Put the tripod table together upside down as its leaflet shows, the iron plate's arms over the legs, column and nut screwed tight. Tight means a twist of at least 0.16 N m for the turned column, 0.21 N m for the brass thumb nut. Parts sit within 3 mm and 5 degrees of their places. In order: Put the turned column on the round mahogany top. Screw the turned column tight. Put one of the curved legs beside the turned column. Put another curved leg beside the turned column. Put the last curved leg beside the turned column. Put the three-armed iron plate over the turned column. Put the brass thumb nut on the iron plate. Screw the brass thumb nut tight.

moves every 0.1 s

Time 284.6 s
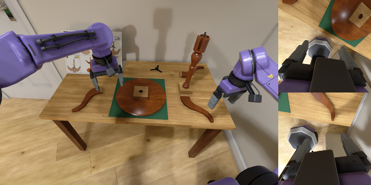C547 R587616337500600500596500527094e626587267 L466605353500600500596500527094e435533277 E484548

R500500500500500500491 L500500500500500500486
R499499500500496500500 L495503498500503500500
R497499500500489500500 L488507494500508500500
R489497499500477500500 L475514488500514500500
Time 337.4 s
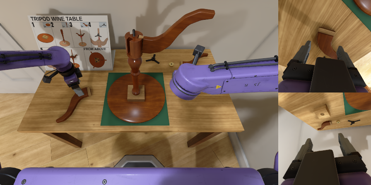C558 R549606334534570563406519529080e613550282 L420646347500600500543500410080e388546284 E500558

R563542510488540537500
R562541510487542535500 L500501500
R562540509485543532500 L501506500
R562538509483545529500 L502512501
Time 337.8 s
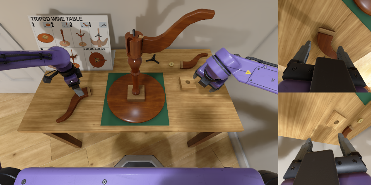C558 R575624339519593531439486578080e627566266 L421647347500600500543500410080e388546285 E500558

R561536509481547524500 L503520502
R557533509481547520500 L503527503500501501500
R547526508486543513500 L502529502
R535519506492537507500 L501525501
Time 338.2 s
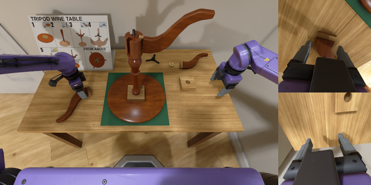C558 R596636342501600503496497600080e627569264 L422655348499600500542500409080e391549289 E500558

R522511504497529502500 L500517500
R513506502499521500500 L500510499
R506502502500512499500 L500505500
hold
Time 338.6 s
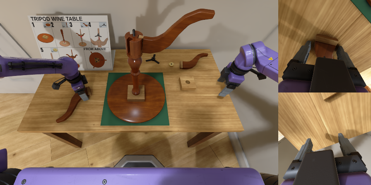C558 R602640343500600499526501596080e627570264 L422660348499600500542500409080e392552291 E500558

hold
hold
L499498499
L499498499499499499500
L499498499
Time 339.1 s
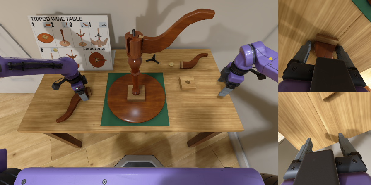C558 R602640343500600500527500596080e627570265 L422660348500600500542500409080e392552291 E500558

L499499499499499499460
L500500499500500500460
L500500500500500500460
L500500500500500500490
